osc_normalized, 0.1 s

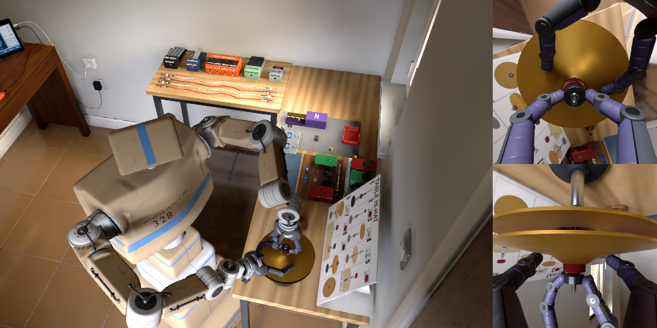R 456 116 167, 28 85 -45, -95 31 0, 85, tips 0 -52 146, 0 50 146. L 461 135 200, 0 0 -100, -99 -15 0, 24, tips 0 21 145, 0 -20 146. Base. Camera 811 -486 1467, -41 50 -76, 79 62 -2

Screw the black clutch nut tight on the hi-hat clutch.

[0.000, 0.000, 0.000, 0.000, 0.000, 0.000, -0.39, 0.000, 0.000, 0.000, 0.000, 0.000, 0.000, 0.000, 0.000, 0.000, 0.001, 0.000, -0.242, 0.88, 0.000, 0.000, 0.000, 0.000, 0.000, 0.000, 0.000, 0.000, 0.000]
